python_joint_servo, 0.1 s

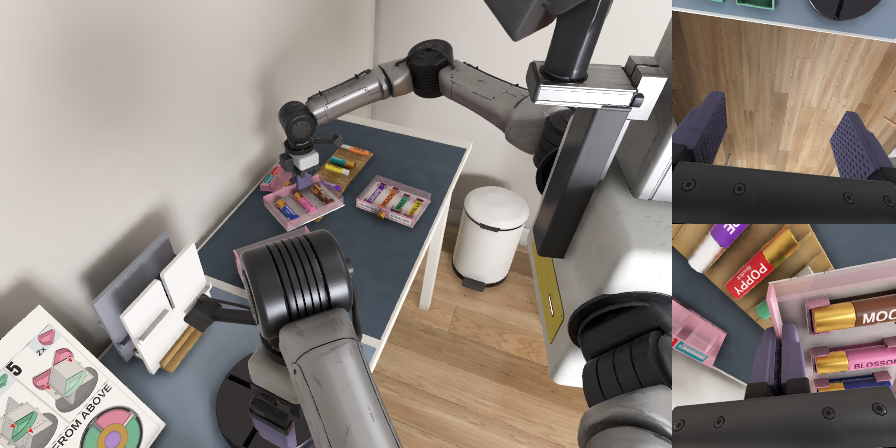R joints 90 54 -106 83 93 -75 -15, 573 -395 78, -1 0 -100, -69 73 1, 2. L joints 121 63 -94 119 -66 103 40, 401 299 364, 2 0 -100, -32 -95 -1, 94. Torso joints 367. Base. Camera 322 538 834, 13 -72 -68, -99 -16 -1
right.servo_j([1.574, 0.940, -1.847, 1.446, 1.616, -1.307, -0.260])
right.gripper.move(0.002)
left.servo_j([2.114, 1.092, -1.633, 2.075, -1.157, 1.804, 0.702])
left.gripper.move(0.094)
torso.move(0.367)
base.move(0.000, 0.000, 0.000)

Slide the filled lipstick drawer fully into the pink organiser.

right.servo_j([1.547, 0.810, -1.821, 1.320, 1.634, -1.314, -0.213])
right.gripper.move(0.000)
left.servo_j([2.113, 1.093, -1.633, 2.076, -1.157, 1.803, 0.702])
